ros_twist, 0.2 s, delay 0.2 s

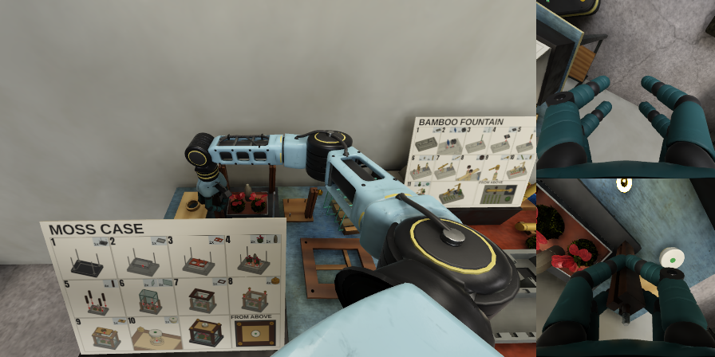R 545 -175 135, 1 1 -100, -15 99 1, 0, tips 19 -4 130, 19 5 130, -19 6 130, -19 -6 130. L 445 394 251, 0 0 -100, 10 100 0, 36, tips 19 26 131, 19 -26 131, -19 -26 131, -19 26 131. Base. Head -39 44. Camera 119 -50 653, 56 -45 -70, -62 -78 0

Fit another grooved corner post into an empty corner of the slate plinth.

right_twist: {linear: {x: 0.011, y: 0.001, z: 0.001}, angular: {x: 0.00, y: 0.00, z: 0.00}}
right_gripper: {position: 0.000}
right_thumb: {thumb_x: 0.000, thumb_y: 0.000, thumb_z: 0.000}
right_index: {index_x: 0.000, index_y: 0.000, index_z: 0.000}
right_middle: {middle_x: 0.000, middle_y: 0.000, middle_z: 0.000}
right_ring: {ring_x: 0.000, ring_y: 0.000, ring_z: 0.000}
left_twist: {linear: {x: -0.004, y: 0.000, z: 0.002}, angular: {x: 0.00, y: 0.00, z: 0.00}}
left_gripper: {position: 0.036}
left_thumb: {thumb_x: 0.000, thumb_y: 0.000, thumb_z: 0.000}
left_index: {index_x: 0.000, index_y: 0.000, index_z: 0.000}
left_middle: {middle_x: 0.000, middle_y: 0.000, middle_z: 0.000}
left_ring: {ring_x: 0.000, ring_y: 0.000, ring_z: 0.000}
cmd_vel: {linear: {x: 0.000, y: 0.000}, angular: {z: 0.00}}
head: {pan: 0.00, tilt: 0.00}
